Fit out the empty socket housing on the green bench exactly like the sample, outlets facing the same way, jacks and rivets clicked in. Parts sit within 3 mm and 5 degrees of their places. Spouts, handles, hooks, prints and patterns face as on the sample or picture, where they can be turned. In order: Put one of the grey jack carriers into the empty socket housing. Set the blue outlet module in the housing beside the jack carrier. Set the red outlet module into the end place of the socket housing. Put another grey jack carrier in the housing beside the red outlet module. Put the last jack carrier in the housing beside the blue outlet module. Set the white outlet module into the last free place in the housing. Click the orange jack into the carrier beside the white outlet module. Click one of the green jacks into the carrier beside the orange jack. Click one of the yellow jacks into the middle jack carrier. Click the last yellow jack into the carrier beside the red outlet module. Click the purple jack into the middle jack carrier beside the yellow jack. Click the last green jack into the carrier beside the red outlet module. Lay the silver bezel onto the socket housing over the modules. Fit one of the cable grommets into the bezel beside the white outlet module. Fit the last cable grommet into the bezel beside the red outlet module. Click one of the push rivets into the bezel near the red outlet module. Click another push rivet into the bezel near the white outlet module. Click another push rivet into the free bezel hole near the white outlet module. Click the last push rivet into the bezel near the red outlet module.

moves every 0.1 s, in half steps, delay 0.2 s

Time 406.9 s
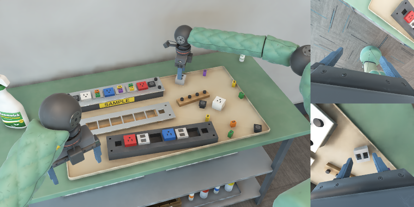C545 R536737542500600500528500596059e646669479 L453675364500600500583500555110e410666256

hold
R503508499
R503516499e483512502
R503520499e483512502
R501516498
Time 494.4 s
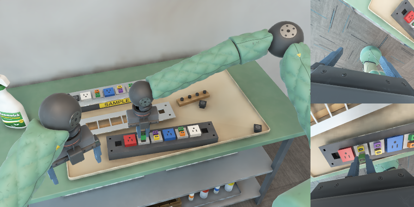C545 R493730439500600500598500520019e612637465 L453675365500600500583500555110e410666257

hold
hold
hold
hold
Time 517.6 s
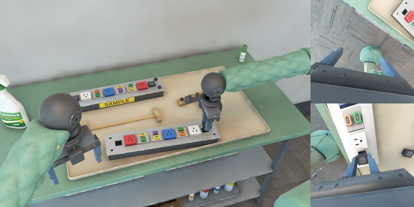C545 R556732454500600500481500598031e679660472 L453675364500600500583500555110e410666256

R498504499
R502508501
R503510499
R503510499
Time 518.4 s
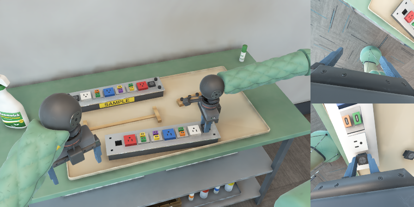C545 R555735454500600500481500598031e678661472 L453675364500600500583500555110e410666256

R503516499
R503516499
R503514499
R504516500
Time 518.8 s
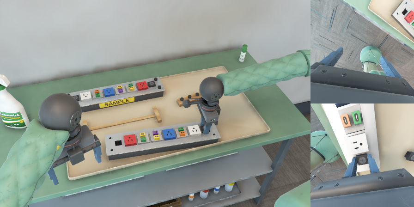C545 R555737454500600500480500598031e678662473 L453675364500600500583500555110e410667256

R504522500
R504524500
hold
R504522500
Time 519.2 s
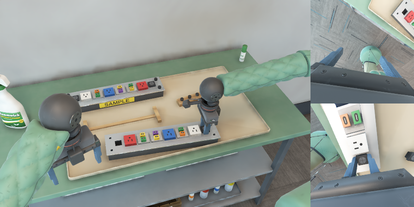C545 R555737454500600500481500598031e678662473 L453675364500600500583500555110e410666256

R503518499
R503512499
R504508500
R504504500
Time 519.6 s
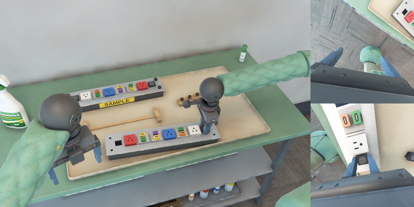C545 R555737454500600500481500598031e678663473 L453675364500600500583500555110e410666257

R505502498
R504502497
hold
hold
R503502499500500500510
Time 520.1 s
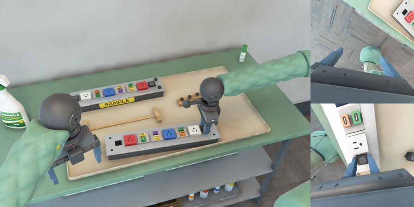C545 R555737454500600500481500598031e678663473 L453675365500600500583500555110e410667256

R503502499500500500508
hold
hold
hold
hold
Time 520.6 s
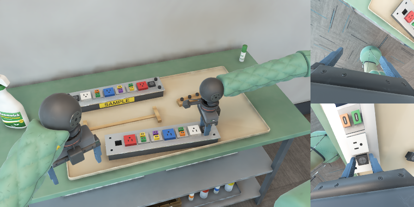C545 R555738454500600500481500598039e678663473 L453675364500600500583500555110e410666256

hold
R504498500
R504496500
R503484499
R501468503e496486498
R503458524500504500500e505484496
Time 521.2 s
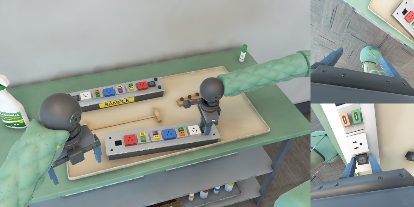C545 R555737454500600500481500598039e678663473 L453675364500600500583500555110e410666256

R506456553500510500500e509492496
R510470582500518500500e513502497
R512486599500526500500e504508500
R512496603500530500500e504510502
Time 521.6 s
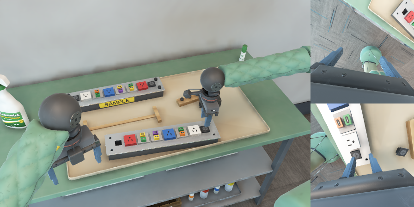C545 R555729462500600500485500599039e680660471 L453675364500600500583500555110e410666256

R512498603500532500507e498510504
R510502602502532501500e493510505
R510508595502530501500e487512507
R509520574502524501500
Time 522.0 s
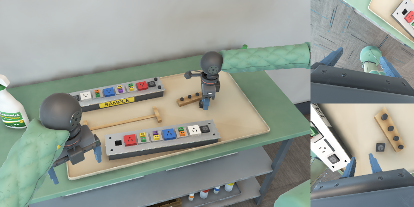C545 R557729484500600499507501600046e683661471 L453675365500600500583500555110e410666256

R506532553502518501500
R504532527502512501500
R503526508
R503514499
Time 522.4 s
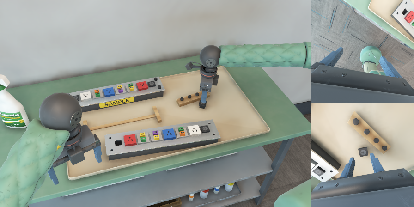C545 R559734498500600500523500597046e682664472 L453675365500600500583500555110e410667256

R501506498
hold
hold
hold
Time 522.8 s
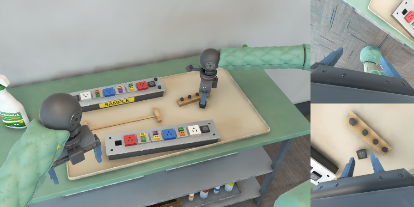C545 R559737499500600500525500597046e682666472 L453675364500600500583500555110e410667256

hold
hold
R501496498
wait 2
R501512498
R499524497e483506507
R501530498
R501526498500498500500
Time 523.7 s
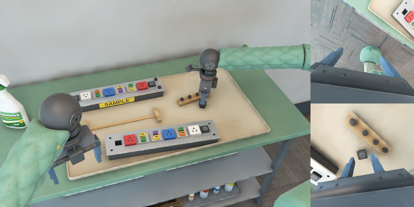C545 R558738499500600500525500597046e682666473 L453675364500600500583500555110e410667256

R503518499
R503506499500500500500
R503500499
hold
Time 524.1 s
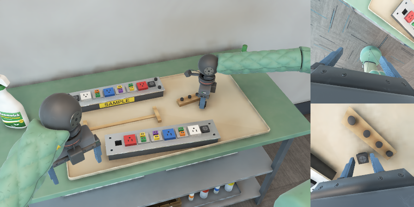C545 R558744498500600500524500597046e681668473 L453675365500600500583500555110e410666256

R501498498500500500472
hold
hold
hold
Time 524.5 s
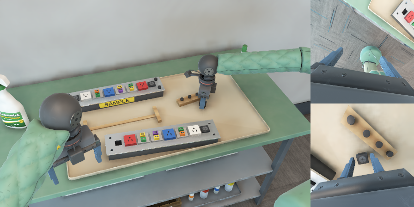C545 R558744498500600500524500597045e681668473 L453675364500600500583500555110e410666256

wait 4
R502494501
R502480501
R501462498
R497436494
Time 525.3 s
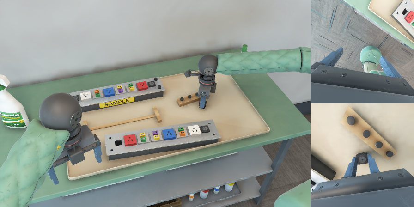C545 R558744499500600500524500597031e681668473 L453675365500600500583500555110e410666256

R487416486500498500500e479466498
R463416472500494500500e456458502
R439432457500494500500
R422462446500492500500
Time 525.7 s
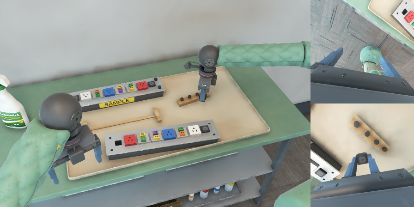C545 R556730497500600500523500597031e681664472 L453675365500600500583500555110e410666256

R414486440500490500500e411484515
R413498437500488500500e405486514
R411498436500486500500e401490512
R413496437499484502500e403492509
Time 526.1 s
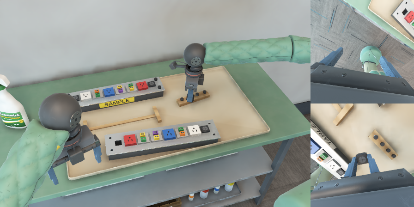C545 R539724486500600500517500599031e667657474 L453675365500600500583500555110e410666256

R413496437499484502500e402494506
R413498437499484502500e402496503
R415500438500484500500e398502501
R413498437500484500500e398500497
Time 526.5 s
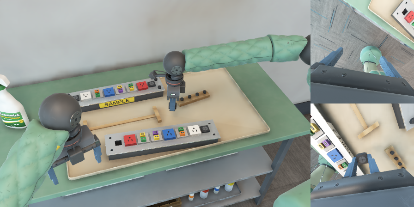C545 R520724472500600500506500600031e648654475 L453675364500600500583500555110e410666256

R413496437500486500500e395502493
R413496437501486503500e395502489
R415498438501486503500e397504485
R413498437499486502500e395506482
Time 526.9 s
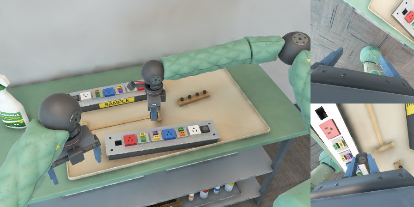C545 R501724459501600500494500600031e628652474 L453675364500600500583500555110e410666256

R412498439500488500500e394510479
R414500440500490500500e396512475
R421506444499492502500e406516474
R437516452499494502500e417522477
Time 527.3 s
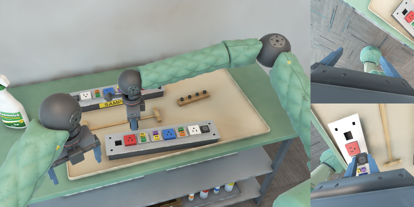C545 R482724446501600500485500599031e607651470 L453675364500600500583500555110e410666256

R456526468501496503500e440524485
R478528482
R495524493
R503514499500500500500
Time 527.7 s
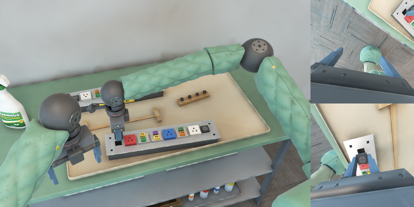C545 R469729437500600500481500598031e592653466 L453675364500600500583500555110e410666257

R503504499
R503500499
hold
hold
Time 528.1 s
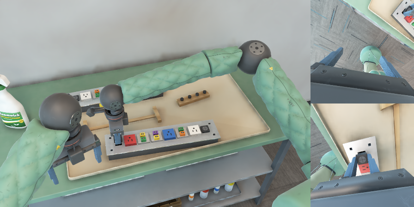C545 R469732437500600500481500598031e591655466 L453675364500600500583500555110e410666257

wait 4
R504496500
hold
hold
hold
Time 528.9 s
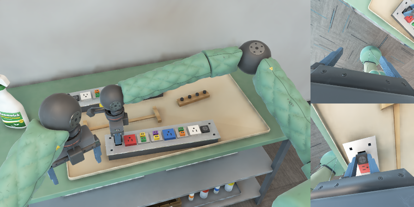C545 R469732437500600500481500598031e591656466 L453675364500600500583500555110e410666257

R502498501
R500500500
R501504498
R503506499
R503508499
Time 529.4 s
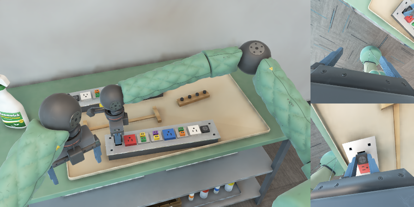C545 R469732437500600500481500598031e591656466 L453675364500600500583500555110e410666257

R503508499
R503508499
R503510499
R503514499
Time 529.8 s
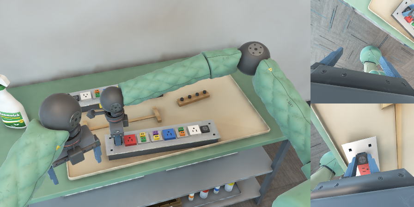C545 R469734437500600500481500598031e590657466 L453675364500600500583500555110e410666257

R502514501
R503514499
R503512499
R503512499
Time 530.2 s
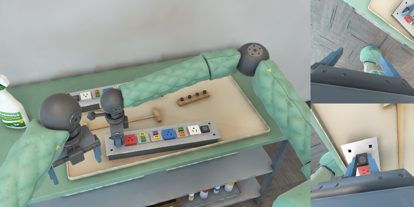C545 R469737437500600500481500598031e590658467 L453675364500600500583500555110e410666257

R504516500
R504520500
R504524500e487518500
Re488512498
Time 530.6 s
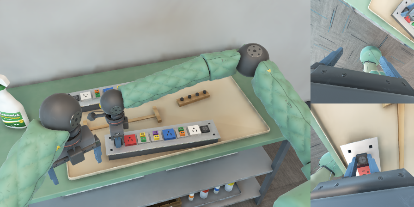C545 R469737437500600500481500598031e590659467 L453675364500600500583500555110e410666257

hold
R503518499
R504514500
R504508500
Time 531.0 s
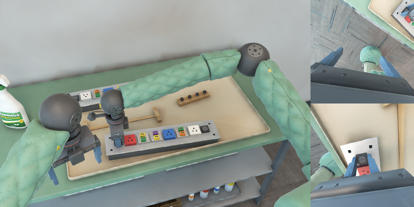C545 R469737437500600500481500598031e590658466 L453675364500600500583500555110e410666257

R504504500
R504502500
hold
hold
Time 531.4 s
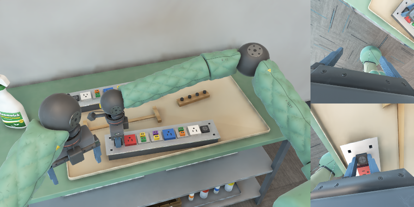C545 R469737437500600500481500598031e590658466 L453675365500600500583500555110e410666257

R503496499500500500500
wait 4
R503496499500500500510
R503496499500500500508
hold
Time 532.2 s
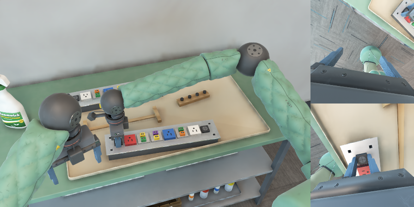C545 R469737437500600500481500598031e590658466 L453675364500600500583500555110e410666257

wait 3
R503498499
hold
R504492500
R504476500
R514460512
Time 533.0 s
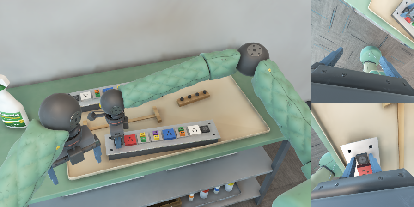C545 R469737437500600500481500598039e590658466 L453675364500600500583500555110e410666257

R537454533500502500500
R557464554500506500500e552494518
R572480571500510500500e565500522
R579492574500512500491e571504523
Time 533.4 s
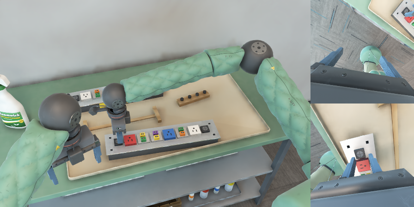C545 R472731440500600500481500598039e595656468 L453675364500600500583500555110e410666257

R581498578500516500500e574508522
R580496577500520500500e573510520
R580498577500522500500e570512518
R581498578500522500500e569512515
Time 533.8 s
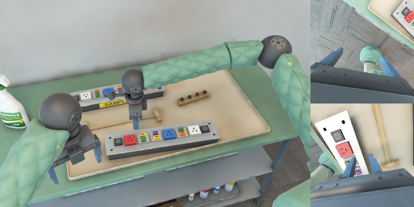C545 R487729456500600500490500599039e612654472 L453675365500600500583500555110e410666257

R579498577500522500500e568512513
R579496577500522500500e567514510
R580496577501522498500e562512507
R581498578501522498500e563514505
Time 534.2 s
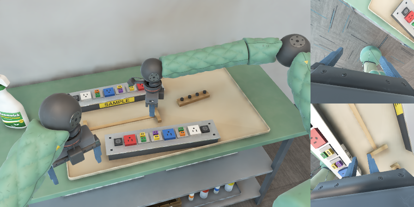C545 R504729472500600500506500600030e630655475 L453675364500600500583500555110e410666256

R580498577500520500500e561514504
R579500574500518500500e557514503
R575504573500516500500e553518502
R568514564500514500500e541524503
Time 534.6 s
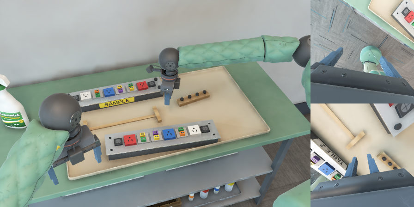C545 R520729489500600500522500598030e646657476 L453675364500600500583500555110e410666256

R551526549500510500500e527526505
R534534531
R516530513
R505522503
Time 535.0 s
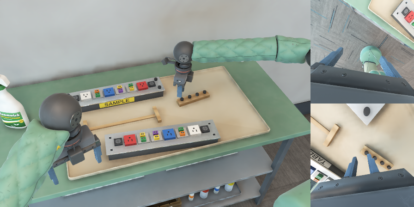C545 R534732502500600499531501595030e657660476 L453675364500600500583500555110e410667256

R501510498
hold
hold
hold
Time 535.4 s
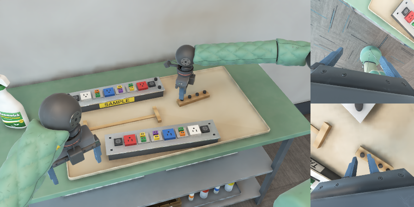C545 R535737504500600500532500595030e658663477 L453675364500600500583500555110e410666256

hold
hold
hold
R501498498
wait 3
R503510499
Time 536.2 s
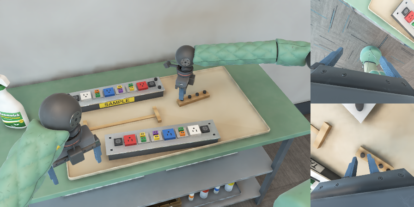C545 R535737504500600500532500595030e658663477 L453675364500600500583500555110e410666256

R502520501
R502524501
R503518499
R503510499
R503504499
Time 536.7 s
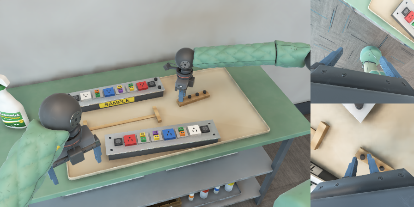C545 R535741504500600500532500595030e658665478 L453675364500600500583500555110e410666256

hold
R503498499500500500470
hold
hold
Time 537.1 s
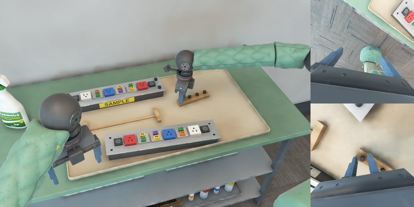C545 R535743504500600500532500595030e658666478 L453675364500600500583500555110e410666256

hold
hold
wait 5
R503494499e486500502
R503482499e487492500
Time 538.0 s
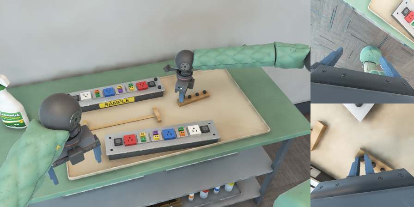C545 R535743504500600500532500595015e658666478 L453675364500600500583500555110e410666256

R501462498
R496434495500502500500
R489420487500506500500e480472494
R466422469500510500500e463466494
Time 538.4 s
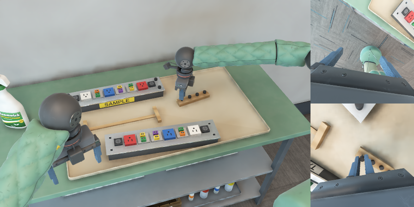C545 R535738504500600500532500595015e658663477 L453675364500600500583500555110e410666256

R444440451500516500500e441470497
R426466439500522500500e422476498
R419486434500528500500e415484499
R419498431500534500500e411488497
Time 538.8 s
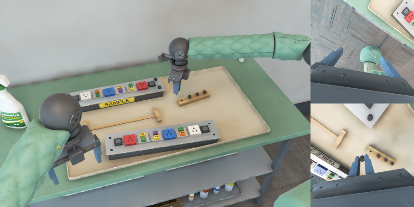C545 R526724496500600500540500591015e652656476 L453675364500600500583500555110e410667256

R419498431500538500500e406488494
R417498430499540502500e405490492
R417496430501540503500e404492489
R420496432502538501500e406492485
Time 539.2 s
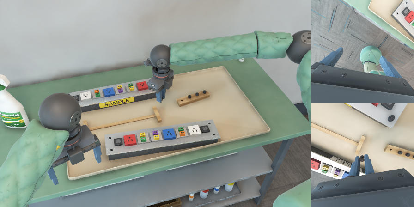C545 R508724482501600500562499578015e636651474 L453675365500600500583500555110e410666256

R419496431500538500500e402490481
R419498431499540502500e400490475
R419498434499540502500e404492473
R420496432499538502500e403496470
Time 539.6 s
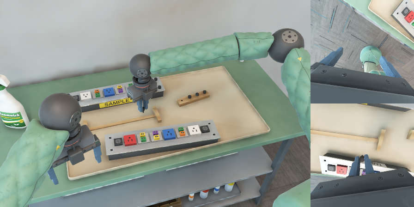C545 R490723467501600500582499557015e617647471 L453675364500600500583500555110e410666256

R420496432500536500500e402498467
R422502433502532501500e403504466
R426506439502526501500e407510466
R439518448499518502500e422518473
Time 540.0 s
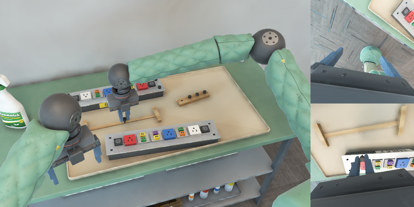C545 R473724453501600500595499533015e599644464 L453675364500600500583500555110e410666256

R460526464499512502500
R481528481
R495524493
R503514499500502500500
